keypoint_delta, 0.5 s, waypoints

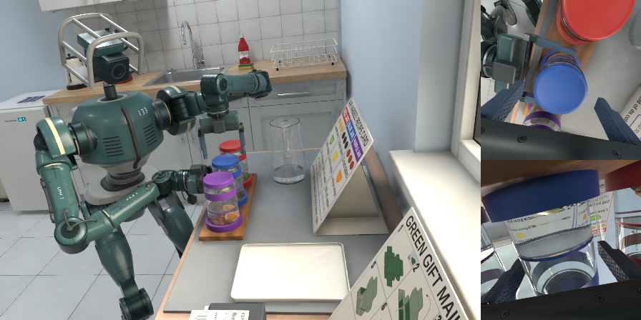R -103 523 1105, 100 0 -5, 5 0 100, 104. L -104 441 1105, 0 100 1, 100 0 0, 104. Base. Camera 637, -5 39 92, 99 12 0

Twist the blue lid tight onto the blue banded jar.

R468415500499500501500500500 L523432579543471504562509414 B500500500
